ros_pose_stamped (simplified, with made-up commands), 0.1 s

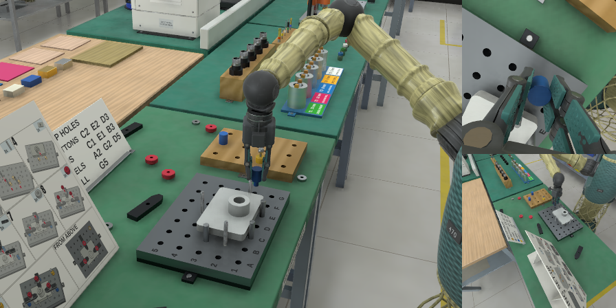R 593 -305 101, -1 -1 -100, -98 20 1, 25. Base. Camera 842 889 815, -13 -87 -48, -99 13 3
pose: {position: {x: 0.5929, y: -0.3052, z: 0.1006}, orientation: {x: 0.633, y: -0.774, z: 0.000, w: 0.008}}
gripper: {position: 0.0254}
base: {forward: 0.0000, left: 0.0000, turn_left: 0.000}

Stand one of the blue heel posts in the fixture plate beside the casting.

pose: {position: {x: 0.5975, y: -0.2984, z: 0.0906}, orientation: {x: 0.628, y: -0.778, z: 0.000, w: 0.003}}
gripper: {position: 0.0195}
